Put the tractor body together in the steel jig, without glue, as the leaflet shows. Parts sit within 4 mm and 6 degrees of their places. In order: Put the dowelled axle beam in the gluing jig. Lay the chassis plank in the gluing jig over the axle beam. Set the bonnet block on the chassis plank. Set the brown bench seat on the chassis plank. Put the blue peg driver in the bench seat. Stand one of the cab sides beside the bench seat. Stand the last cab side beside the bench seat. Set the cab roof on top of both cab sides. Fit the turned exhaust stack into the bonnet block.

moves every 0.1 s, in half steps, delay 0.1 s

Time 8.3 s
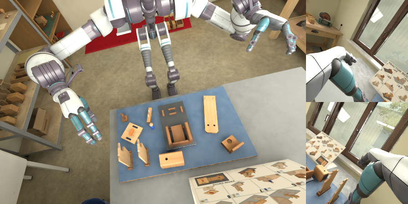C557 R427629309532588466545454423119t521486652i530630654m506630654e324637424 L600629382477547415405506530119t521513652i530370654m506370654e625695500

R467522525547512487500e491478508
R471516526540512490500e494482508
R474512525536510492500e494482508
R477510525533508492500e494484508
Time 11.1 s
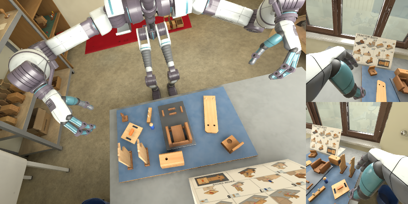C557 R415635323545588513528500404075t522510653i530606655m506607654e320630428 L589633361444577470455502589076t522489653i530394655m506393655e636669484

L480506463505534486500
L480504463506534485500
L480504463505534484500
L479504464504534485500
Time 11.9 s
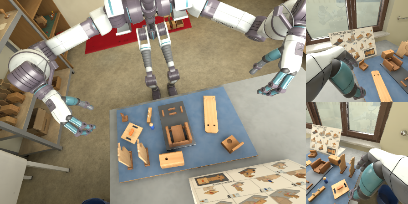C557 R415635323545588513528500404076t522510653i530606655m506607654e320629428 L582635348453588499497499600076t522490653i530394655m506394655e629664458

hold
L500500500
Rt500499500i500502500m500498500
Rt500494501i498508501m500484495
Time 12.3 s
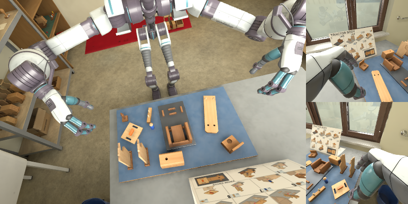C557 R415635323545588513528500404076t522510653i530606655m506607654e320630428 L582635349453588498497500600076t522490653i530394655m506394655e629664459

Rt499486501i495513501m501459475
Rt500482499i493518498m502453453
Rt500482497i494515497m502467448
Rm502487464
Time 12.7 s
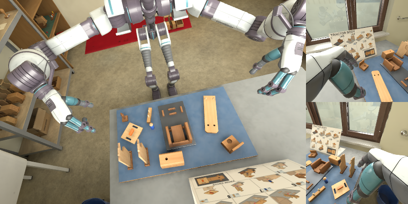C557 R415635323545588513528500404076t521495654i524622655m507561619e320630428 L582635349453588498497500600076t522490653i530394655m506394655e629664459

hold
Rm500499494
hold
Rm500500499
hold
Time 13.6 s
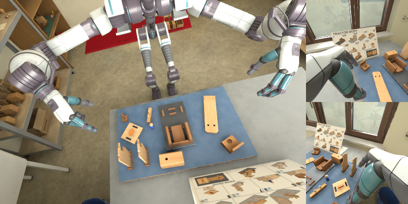C557 R417636324541590515536499407070t521496653i522618655m509554593e321630426 L580637347454589495488500599086t521495654i530389655m506389655e629664459

R527516510492464514500t500510500i500489500 L471518486501466496500
R529516511493464512500t500510500i500495500e521500471 L471520486501466496500
R527516510492462511500i500495500e519500474 L471518486501466496500
R526516512490462513500i500495500 L471520486501466496500
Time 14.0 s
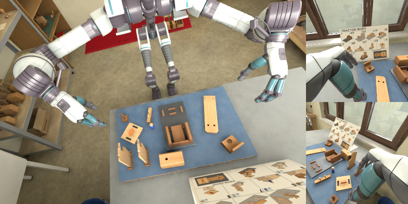C557 R422640326528594519559499419051t521509653i522607655m509554593e325631420 L574641344459590484464500593092t521498653i530386655m506386654e628665458

R526516512489464512500t500504500 L475516487502472497500
R526514512488464509500i500497500m500500499
R526516512488464509500t500501500m499500500 L497502498
R526516515488464509500i500499500m499500500
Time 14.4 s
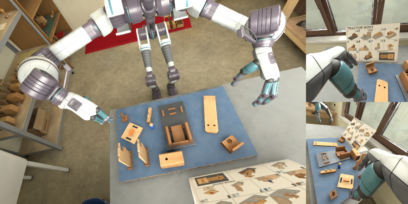C557 R427643328516597517578498437044t521513653i522602655m509555593e329632416 L571643342463591479450500587092t521498653i530386655m506386654e626666453

R528516513487464508500t500501500i499500500m500500501
R525516513487464508500t500501500m501500500
R525516513488464506500e514502485 L500500500
R526516515486464505500
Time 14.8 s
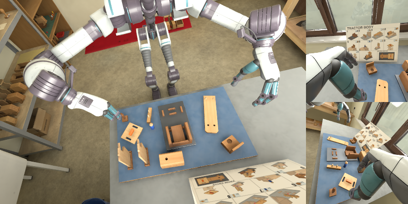C557 R432647331507599510591498459044t522514653i521602655m509554593e333634412 L571643342463591479450500587092t521498653i530386655m506386654e626666453

R525516513485464504500
R525518513485462504500
R524516515486462502500
R524518515486464502500
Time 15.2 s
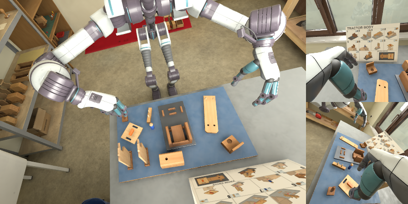C557 R437650333503600500599497485044t522514653i521602655m509554593e335635409 L571643342463591479451500587092t521498653i530386655m506386654e626666453

R522518514486464499500
R522516514486464499500
R522516514485464496500
R524518515485464496500e510512493
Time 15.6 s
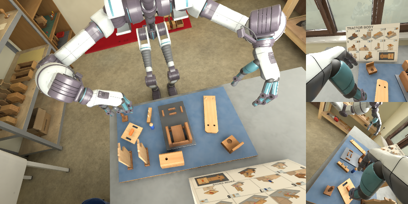C557 R441653336504599490599497511044t522514653i521602655m509554593e338638407 L571643342463591479451500587092t521498653i530386655m506386654e626666453

R522518514485464496500e510512493
R522516514485464496500e512512491
R522518514486464495500e510516493
R520518513488464493500e510516493
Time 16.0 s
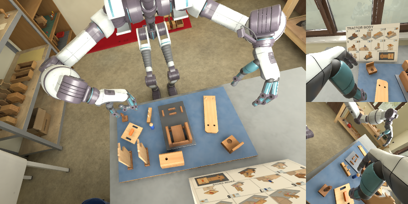C557 R446656338510598483594497533044t522514653i521602655m509554593e340641405 L571643342463591479451500587092t521498653i530386655m506386654e626666454

R520518513489464492500
R520518513489464492500
R520518513489464492500
R520518513489464492500
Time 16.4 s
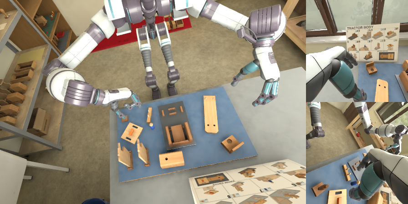C557 R450660341520595478583496556044t522514653i521602655m509554593e342645404 L571643342463591479451500587092t521498653i530386655m506386654e626666454

R519520512488464489500
R519518512490464487500
R520518510491464488500e518518489
R520518510494462488500e524518485
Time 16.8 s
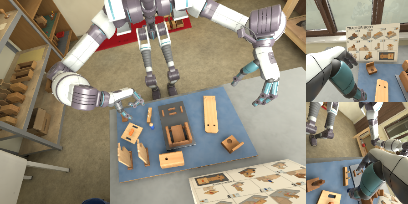C557 R455664344535591477563495578044t522514653i521602655m509554593e345650402 L571643342463591479451500587092t521498653i530386655m506386654e626666454

R520518510494464488500e522518487
R522520511494464485500e525522486
R521520508494464485500
R521520508495464486500
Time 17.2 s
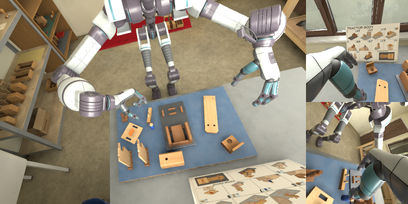C557 R460667346549585484540494591044t522514653i521602655m509554593e349654400 L571643342463591479451500587092t521498653i530386655m506386654e626666453

R521518508497464488500
R521520508498464486500
R517520508498472489500
R509522504499484494500
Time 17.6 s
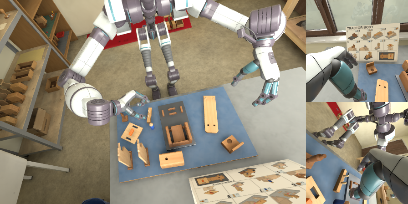C557 R464670348559580494518494598044t522514653i521602655m509554593e356659396 L571643342463591479451500587092t521498653i530386655m506386654e626666453

R502516501
hold
hold
R500500500
hold
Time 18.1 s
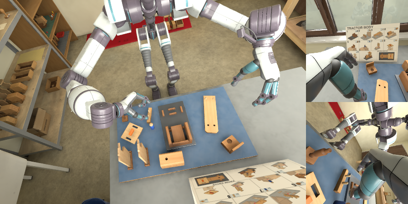C557 R466673349562579498511494599044t522514653i521602655m509554593e358662396 L571643342463591479451500587092t521498653i530386655m506386654e626666453

R500504500t500502500i501498500
R498514499t500505500i501495500e496500502
R498526496i500495500e496504505
R498534496t500504500i500495500e495510506
R498534499t500504500i500495500
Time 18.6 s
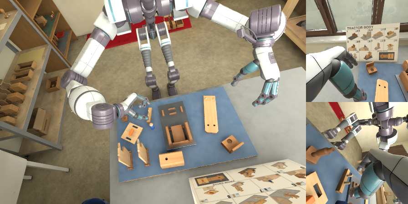C557 R465676348562579498511494599038t522517653i522598655m509554593e358662396 L571643342463591479451500587092t521498653i530386655m506386654e626666454

R497530500i500495500
R498520499t500504500i501495500
R500512500t500504500i501495500
Rt500504500i501495500
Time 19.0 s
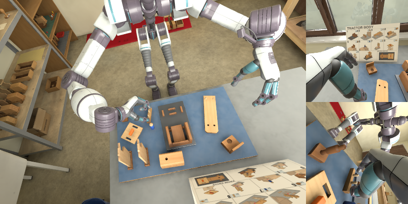C557 R465682348562579498511494599032t522521653i522592655m509554593e358664397 L571643342463591479451500587092t521498653i530386655m506386654e626666453

Rt500504500i500495500
Rt501505500i500495500
Rt501505500i500495500
Rt501505500i500495500
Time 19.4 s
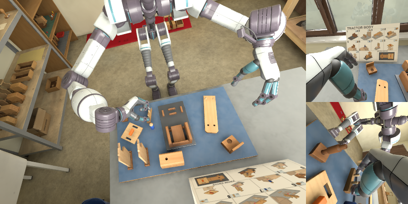C557 R465682348562579498511494599025t520525653i523586655m509554593e358665397 L571643342463591479451500587092t521498653i530386655m506386654e626666453

Rt501505500i501495500
Rt501505500i500501500
Rt501501500i500501500
Rt501503499i501495499
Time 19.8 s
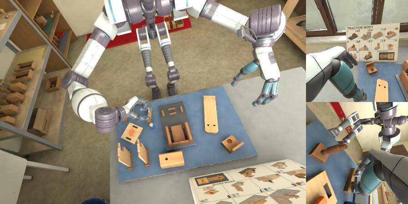C557 R465682348562579498511494599019t521530654i523584655m509554593e358665397 L571643342463591479451500587092t521498653i530386655m506386654e626666453

Rt501506499i501490498m500500497
R502488501500506500500t501509498i501488497m500499496
R503464502500516500500
R509450504500526500500t501507499i501494499m500500496
R518456506500532500500t501505499i501496499m500500496e472482514
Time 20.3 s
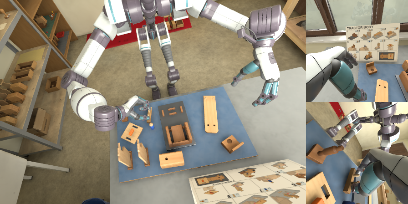C557 R466680348561579495516494599017t521530653i523581654m509554589e356664398 L571643342463591479451500587092t521498653i530386655m506386654e626666453

R527470507501536498500m500500496
R530478507501538498500t501506499i501494499m500500496
R532486507500538497500t501507499m500500496
R534492505500538497500t501508499i501492499
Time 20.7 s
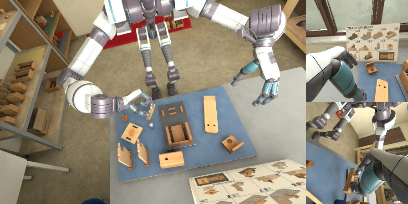C557 R470672349558579481539494592018t521530653i523582655m509554585e351661401 L571643342463591479451500587092t521498653i530386655m506386654e626666454

R535494506498538499500t501509498i501491498m500501497e479494514
R537496507500538500500t501510498e482490511
R537496507498540499500m500501498
R537500507500540497500m500501498
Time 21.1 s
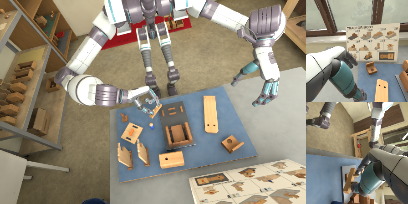C557 R477671349550579466562494578018t521530653i523581655m509555581e348660403 L571643342463591479451500587092t521498653i530386655m506386654e626666453

R537498507500538497500
R538500506500538497500
R540500507498538499500
R540498507498538499500e508488489
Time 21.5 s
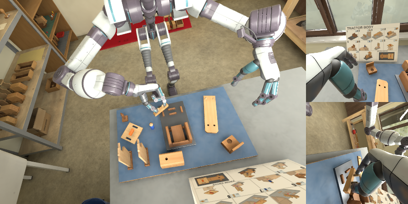C557 R483671350541579455579494561018t521530653i523581655m509556579e347659403 L571643342463591479451500587092t521498653i530386655m506386654e626666454

R540498507498538499500e518490483
R540498507498538499500e526496479
R541500505498538499500e533504475
R541500505498538499500
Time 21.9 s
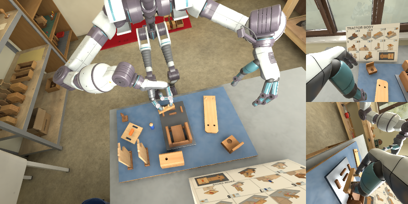C557 R491671351525579444594494534018t521530653i523581655m509556579e350657400 L571643342463591479451500587092t521498653i530386655m506386654e626666454

R532506504498530499500
R518518503498516499500
R504524501500506500500t501508499i501492498
R500520500t501507499i501493498
